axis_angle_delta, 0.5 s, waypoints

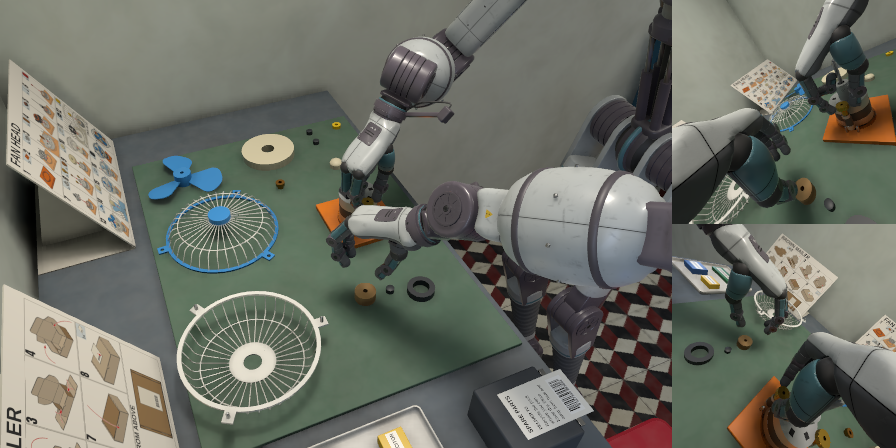R 557 -76 107, 0 -1 -100, 96 28 0, 13, tips 22 33 153, 24 78 155, 8 54 92. L 632 72 103, 14 -15 -98, -65 73 -21, 44, tips 21 -26 153, 34 -90 154, 9 -90 154. Base. Camera 943 701 844, -28 -68 -68, -92 40 -2

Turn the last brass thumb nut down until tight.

right position: 0.0 0.1 0.0; rotation: 0.05 0.00 -1.00 16.3; gripper: 0.0; thumb: 0.0 1.8 -0.5; index: 0.2 -1.6 -0.4; middle: 0.0 0.0 -0.2
left position: 0.0 0.0 0.1; gripper: 4.4; thumb: 0.0 0.0 -0.1; middle: 0.0 0.0 0.0
base: 0.0 0.0 0.0
